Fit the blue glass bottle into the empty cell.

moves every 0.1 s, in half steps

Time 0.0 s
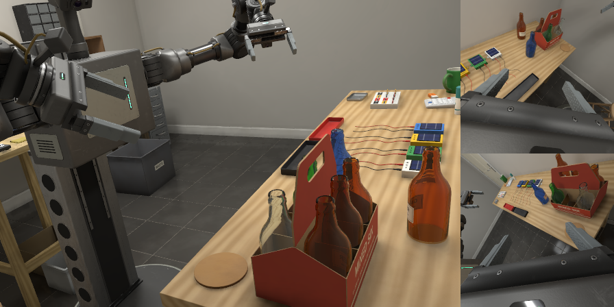C520 R457534401570553547528540413110e355527383 L527534535510556418401502489110e503530639

hold
L500496500
R500502500e496496499 L500488500e500490500
Re493490499 L500478500e500480500
Re487484499 L499470499e499470501
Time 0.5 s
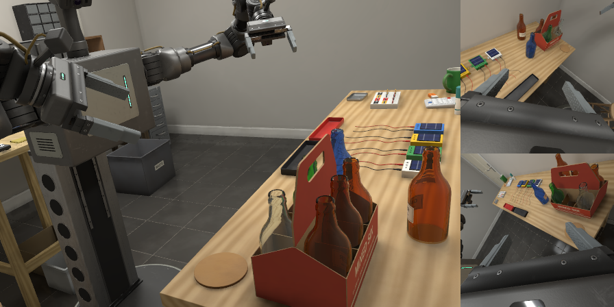C520 R457534401570553547528540413110e354526383 L528532535510556418401502489110e503528639

Re487484499 L497466500e500466500
Re487480499 L499462501e500462500
Re487478499 L500464500e500462500
R500500500e489480500 L500470500e499468501
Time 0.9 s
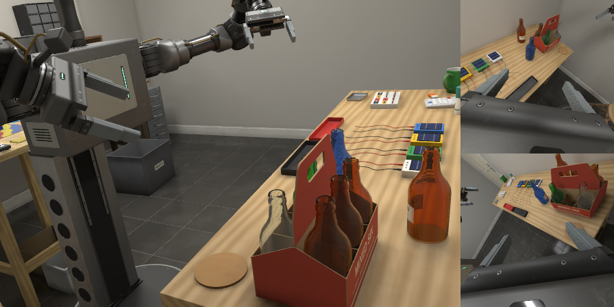C520 R457534401570553547528540413110e352523383 L527524534510556418401502489110e503520639

Re492486500 L500476500e500476500
L501484501e501488499
L500494500e501496499
L500500500e499496501
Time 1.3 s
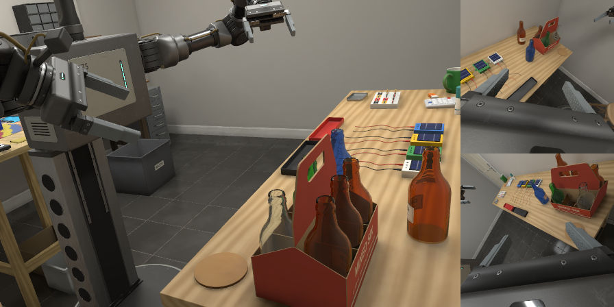C520 R457534401570553547528540413110e351520383 L527521535510556418401502489110e503517639

Le499498501
hold
hold
R523506514497504503460
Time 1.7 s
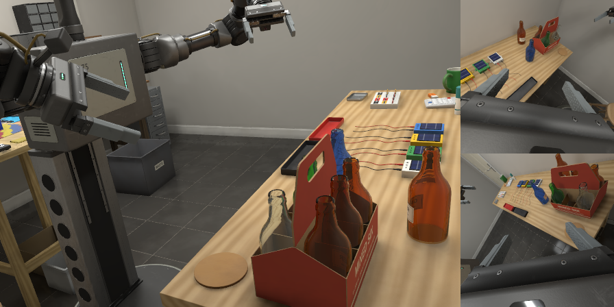C520 R457534401570553547528540413110e351520383 L527521535510556418401502489110e503517639

R548514528494508506460
R577524542489512509460
R594528550487514510465
R601530555486516511500
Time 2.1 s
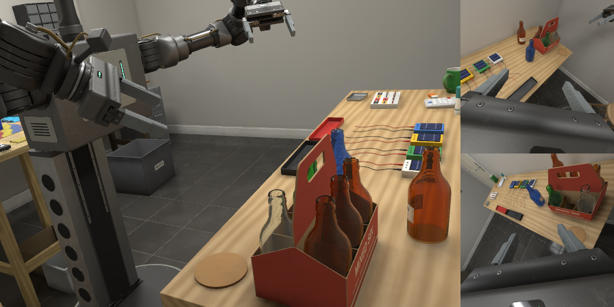C520 R470538408570559539520536409072e363520383 L527521534510557418401502489110e503517639

R602530556486518511500
R599530553486518511500
R601530555486518511500
R599530556486518511500
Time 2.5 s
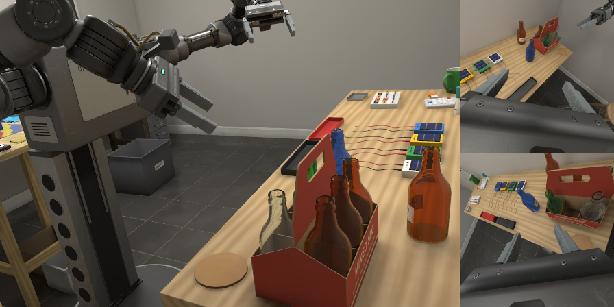C520 R489544419569568525507529405066e386516387 L527521534510557418401502489110e503517639

R601528557486518511500
R599528556486518511500
R599528556486518511500
R598528555486518511500
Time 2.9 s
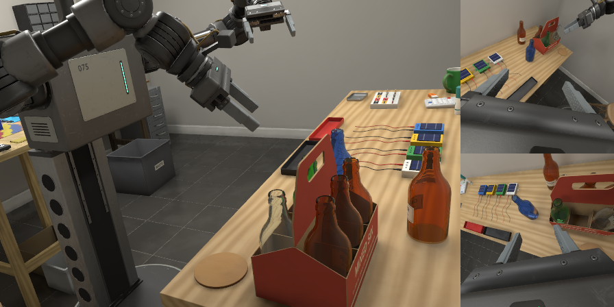C520 R509550430565575511493520402066e410512398 L528521535510557418401502489110e503517639

R598526557486520511500
R596524556485520513500
R595524557485518513500
R591522553486516511500
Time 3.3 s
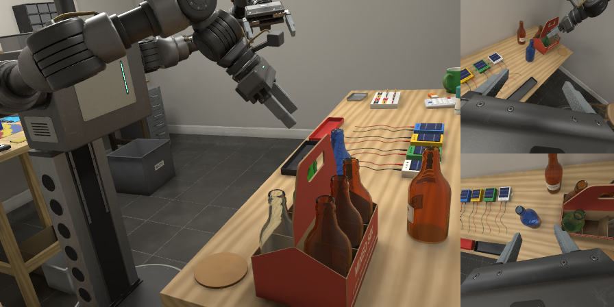C520 R528555441558581496480510402066e433507420 L527521534510557418401502489110e503517639

R579520548487516510500
R564514538490514507500
R545510528492510506500
R528504517494506503500
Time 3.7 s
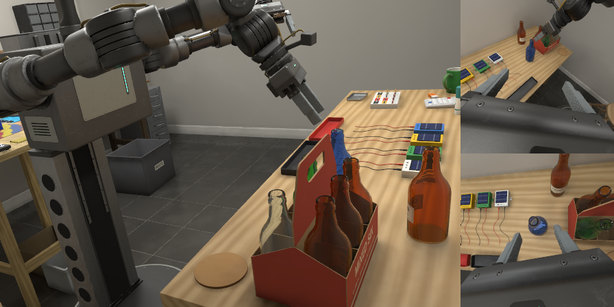C520 R542558449553584486471502404066e447506446 L528521535510556418401502489110e503517639

R514502508
R507500501499502499500
R501500499
hold
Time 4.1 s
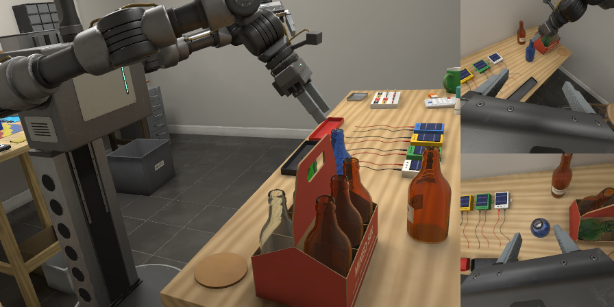C520 R544559450552584484470500405066e448506451 L527521534510556418401502489110e503517639

hold
hold
R518530493500500500487
R534558486
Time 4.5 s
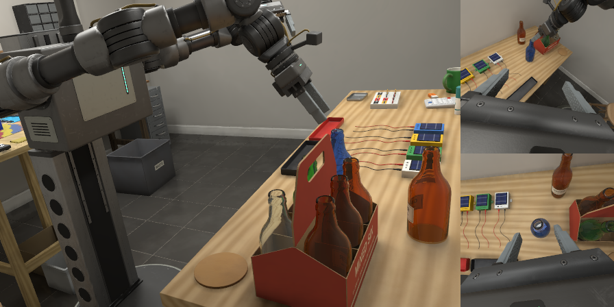C520 R545560450552584484470500405066e449507452 L527521535510556418401502489110e503517639

R537566486e526546585
R531550489e520544585
R527534493e512536559
R520526494
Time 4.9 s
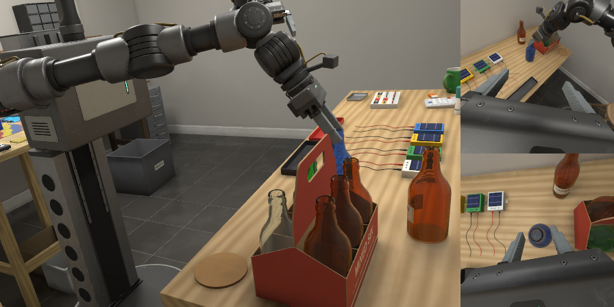C520 R551571448552584484470500405053e453516467 L528521535510556418401502489110e503517639

R513520493
R510516496
R506510497
hold
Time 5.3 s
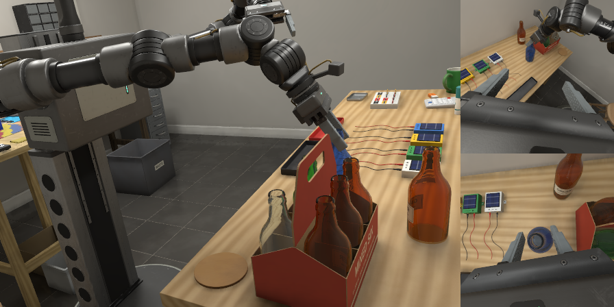C520 R553575447552584484470500405053e454519469 L528521534510556418401502489110e503517639

hold
hold
hold
R501500499500500500460
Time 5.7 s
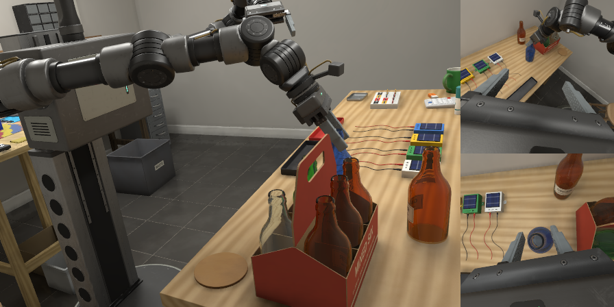C520 R553575447552584484470500405053e454520469 L528521535510556418401502489110e503517639

R501500499500500500460
R500500500500500500460
R500498500500500500460
R499498499500500500464
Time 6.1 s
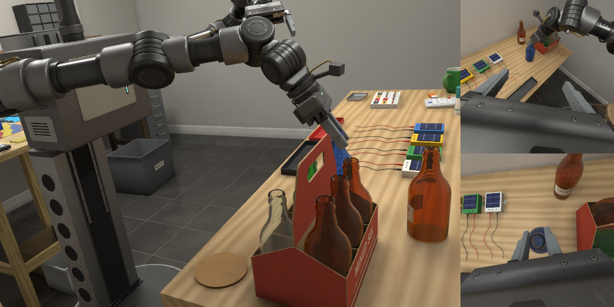C520 R553575447552584484470500405029e454520469 L528521535510556418401502489110e503517639

hold
hold
hold
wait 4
R496476499e497470483
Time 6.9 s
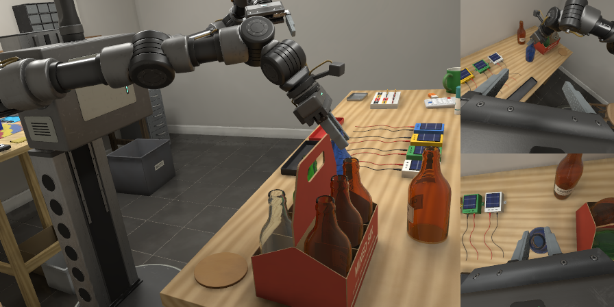C520 R553575447552584484470500405029e454520469 L528521535510556418401502489110e503517639

R493452499e491446475
R479422496500502500500e481416456
R462412496
R441404492500504500500
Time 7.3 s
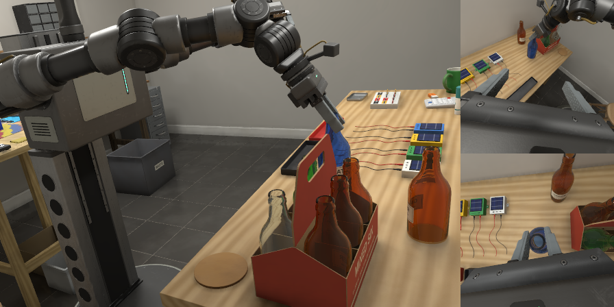C520 R550562446552584483469500405029e451506461 L528521535510556418401502489110e503517639

R422412485501506501500
R407426475501508501500
R399444465501508501500
R398460452500508500500
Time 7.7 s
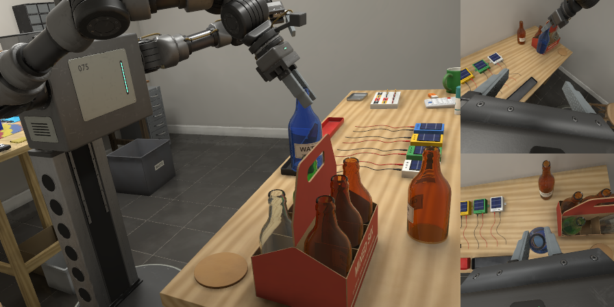C520 R533548442551584480464500407029e438488441 L528521535510556418401502489110e503517639

R402472440500508500500
R409482427501510501500
R418490416501510501500
R429496413501508501500e435490430
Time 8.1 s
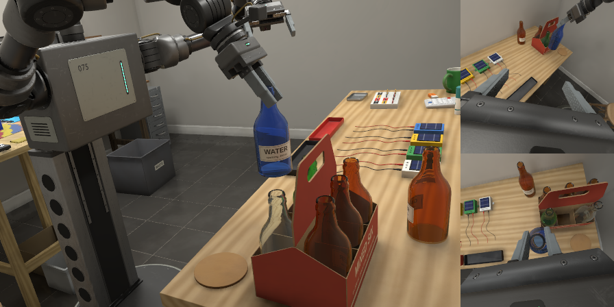C520 R515543428550584477459500409029e424482424 L527521535510556418401502489110e503517639

R443500415501508501500
R460502432
R473502451
R484500468
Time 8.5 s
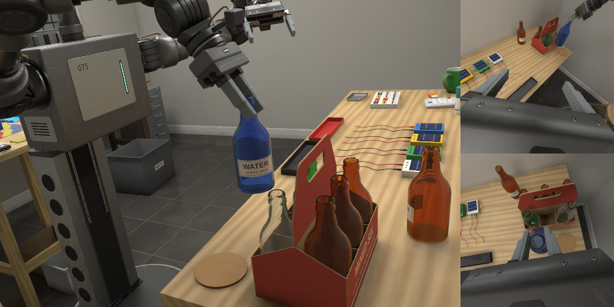C520 R506544414549584476456500410029e414482414 L527521534510556418401502489110e503517639

R490498482
R494498492
R497498497
hold
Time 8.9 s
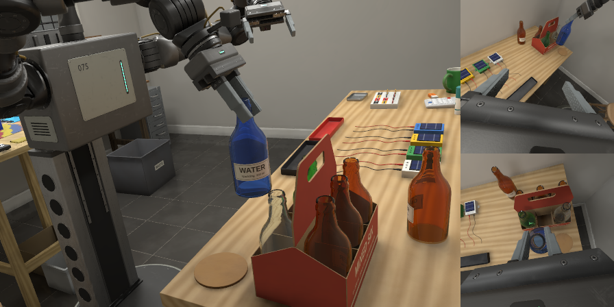C520 R505544412549584476456500410029e413482413 L528521534510556418401502489110e503517639

hold
hold
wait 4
R514498480
R531498460
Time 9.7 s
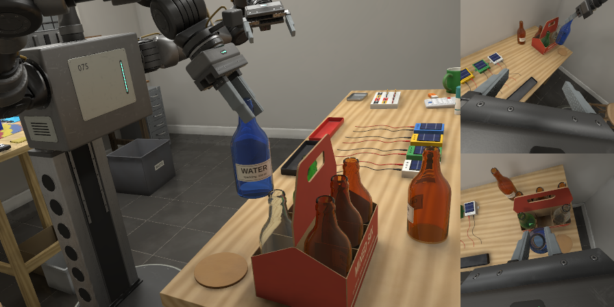C520 R507543409548584476456500410029e413483413 L527521535510556418401502489110e503517639

R552500445
R563504445
R563508450
R554510463
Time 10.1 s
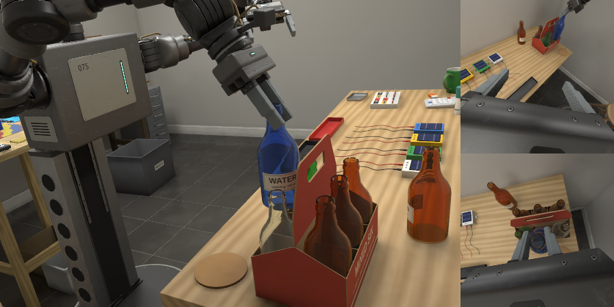C520 R519545399548584476456500410029e422487418 L528521534510557418401502489110e503517639

R537516477
R521522487
R508528494
R501530499
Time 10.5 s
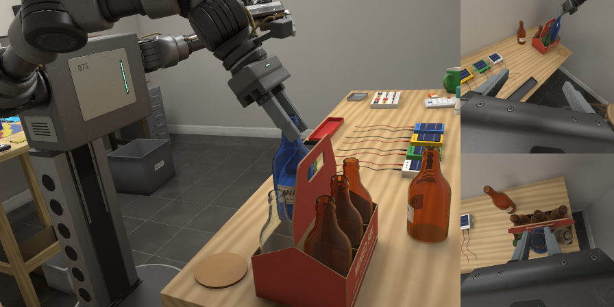C520 R523550396549584476456500410029e428492421 L528521534510556418401502489110e503517639

R500530500
R499528501
R497530500
R497530500
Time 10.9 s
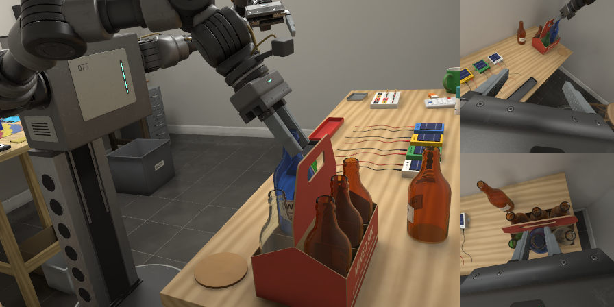C520 R523556396549584476456500410029e427495419 L528521535510556418401502489110e503517639

R499536501
R500540500
R499546501
R499546501
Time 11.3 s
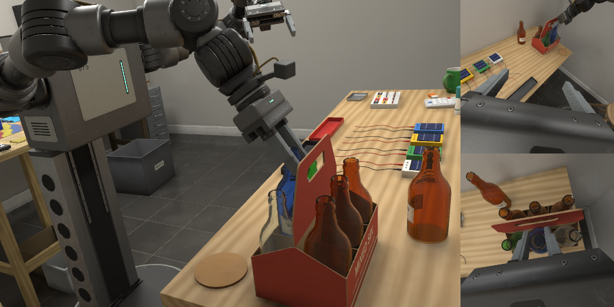C520 R523565396549584476456500410029e428499417 L528521535510556418401502489110e503517639

R499544501
R499538499
R499530501
R499522501
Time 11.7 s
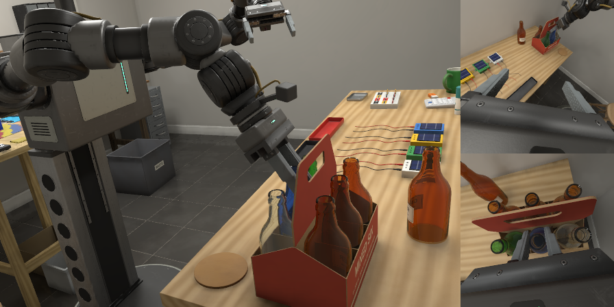C520 R523572396549584476456500410029e428504415 L528521534510557418401502489110e503517639

R499514501
R500510500
hold
hold
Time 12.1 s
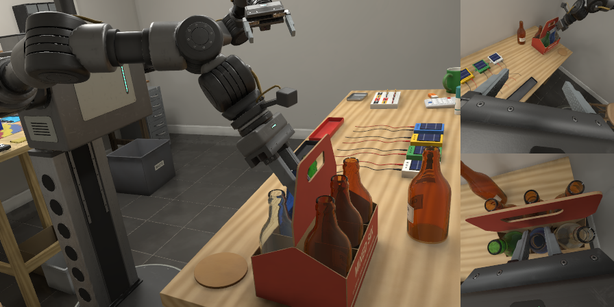C520 R523574396549584476456500410029e428505415 L527521535510556418401502489110e503517639

hold
R499502499500500500516
hold
hold
hold
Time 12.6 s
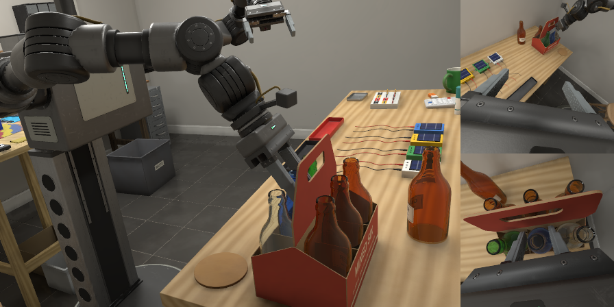C520 R523574396549584476456500410045e428506415 L527521535510556418401502489110e503517639

R499496501
R490482507e487480496
R477462511e474464489
R462436519e463450483
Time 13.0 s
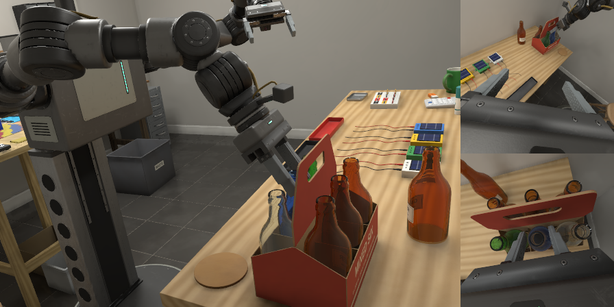C520 R521571397549584476456500410045e426502414 L528521534510556418401502489110e503517639

R452418523500500500510e455440483
R448408527
R448410524500500500521
R456426521
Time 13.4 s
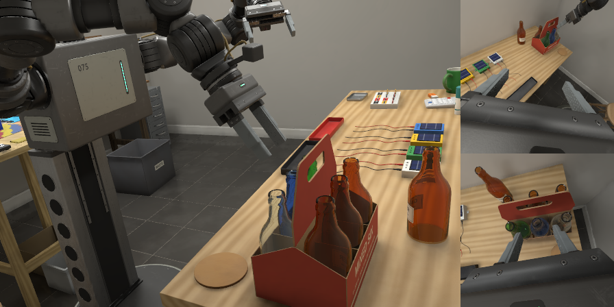C520 R511554402549583475456500410066e417490411 L527521535510556418401502489110e503517639

R468446516
R482472507
hold
R501498501
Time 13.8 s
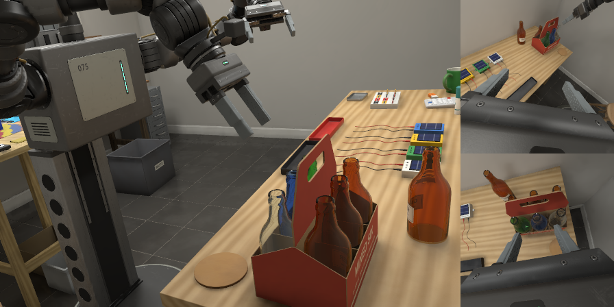C520 R507547404549584476456500410066e413486410 L527521535510556418401502489110e503517639

R501498501
hold
hold
hold
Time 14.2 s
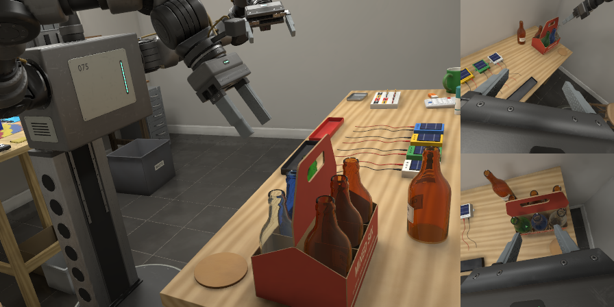C520 R507547404549584476456500410066e413486410 L527521535510556418401502489110e503517639

hold
hold
hold
hold
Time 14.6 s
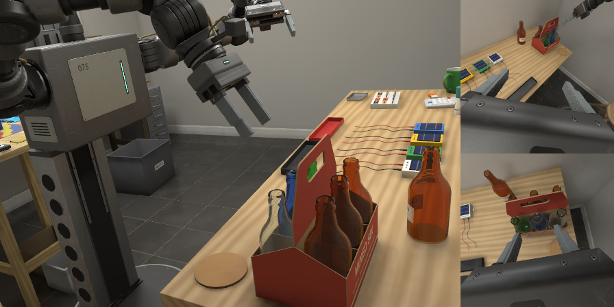C520 R507547404549584476456500410066e413486410 L528521535510556418401502489110e503517639

hold
hold
hold
hold
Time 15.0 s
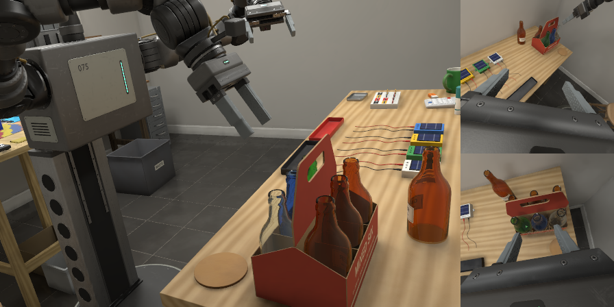C520 R507547404549584476456500410066e413486410 L527521535510556418401502489110e503517639

done
